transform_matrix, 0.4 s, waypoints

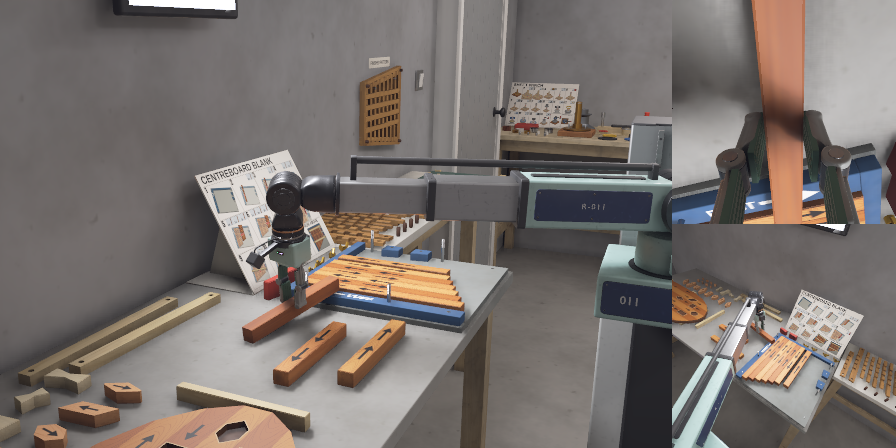R 326 -697 916, -14 -2 -99, -24 -97 5, 27. Base. Camera 1554 -31 1440, -88 -41 -26, -42 91 0
matrix: 0.959 -0.245 -0.141 0.326 -0.250 -0.968 -0.018 -0.697 -0.132 0.052 -0.990 0.916; gripper: 0.027
base: 0.000 0.000 0.000

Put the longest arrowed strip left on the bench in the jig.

matrix: 0.958 -0.239 -0.157 0.337 -0.263 -0.951 -0.161 -0.700 -0.111 0.196 -0.974 0.947; gripper: 0.017
